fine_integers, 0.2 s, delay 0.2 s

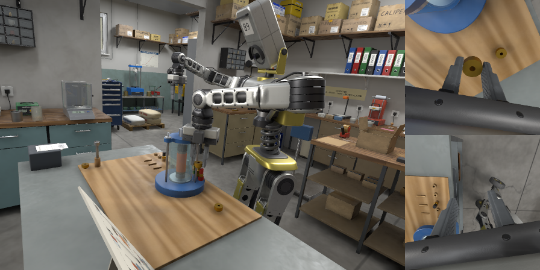R 400 -349 1151, 0 0 -100, -76 -65 0, 47. L 395 263 1012, 1 0 -100, -89 45 0, 29. Base. Camera 573 960 1301, -25 -93 -26, -97 23 9
39985,-34903,115128,-28467,13215,13,4656,39492,26337,101187,-16441,26692,1,2882,0,0,0

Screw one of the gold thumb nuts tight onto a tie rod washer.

39975,-34929,115074,-28464,13218,20,4656,40288,20954,108271,-17799,25850,-22,1917,-2,-3,-1
